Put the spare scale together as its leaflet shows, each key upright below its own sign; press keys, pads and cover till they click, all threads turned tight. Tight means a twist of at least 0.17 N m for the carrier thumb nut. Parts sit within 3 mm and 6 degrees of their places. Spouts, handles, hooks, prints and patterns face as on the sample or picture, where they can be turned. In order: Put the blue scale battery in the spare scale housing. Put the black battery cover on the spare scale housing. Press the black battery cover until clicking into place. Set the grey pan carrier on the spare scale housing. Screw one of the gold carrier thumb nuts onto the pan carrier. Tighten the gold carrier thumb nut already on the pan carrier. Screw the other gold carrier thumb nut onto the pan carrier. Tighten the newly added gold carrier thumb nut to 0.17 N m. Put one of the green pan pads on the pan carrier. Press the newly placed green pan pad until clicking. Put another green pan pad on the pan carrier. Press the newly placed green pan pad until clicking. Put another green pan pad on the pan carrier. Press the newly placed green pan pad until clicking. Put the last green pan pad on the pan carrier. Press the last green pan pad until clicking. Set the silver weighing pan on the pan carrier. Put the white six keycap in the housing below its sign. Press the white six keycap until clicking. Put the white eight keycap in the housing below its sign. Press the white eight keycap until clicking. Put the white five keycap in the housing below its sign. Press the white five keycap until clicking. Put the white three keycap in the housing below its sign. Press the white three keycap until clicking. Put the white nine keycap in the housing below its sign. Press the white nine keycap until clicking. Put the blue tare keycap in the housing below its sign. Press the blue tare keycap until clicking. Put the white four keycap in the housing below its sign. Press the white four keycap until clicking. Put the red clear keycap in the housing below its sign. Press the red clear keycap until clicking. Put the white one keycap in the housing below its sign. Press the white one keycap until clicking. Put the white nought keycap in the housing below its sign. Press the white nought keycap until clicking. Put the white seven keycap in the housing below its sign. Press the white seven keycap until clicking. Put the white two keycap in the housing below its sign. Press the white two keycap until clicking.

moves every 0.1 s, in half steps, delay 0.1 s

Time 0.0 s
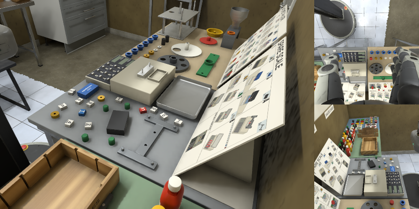C538 R445531486500600500551500586152t500408676i530590678m500590678r470590678e387448407

hold
Ri500503499r500503499
Ri500513494r500513494
Ri500520490r500520490
Ri500528482r500528482
Ri500522485r500522485
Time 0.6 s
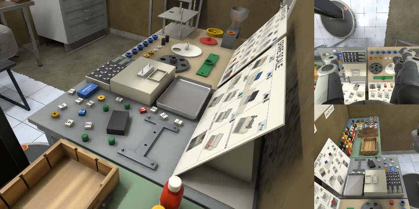C538 R445531486500600500551500586152t500408676i530609669m500590678r470609669e387448407

Ri500515489r500515489
Ri500508494r500508494
hold
Rt500501500m500499500
R500508490t500509500m500491500
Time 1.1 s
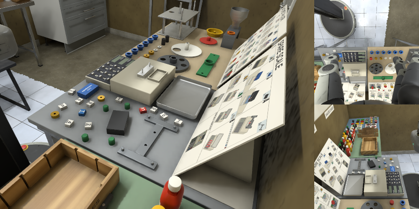C538 R445531486500600500551500586152t500407676i530624657m500590678r470624657e387448407

R500520476500498500500t500512500m500488500
R501532462500490500500t500511500m500489500
R502542454500482500500t500509499m500490499
R501546449500476500500t500508499m500489499
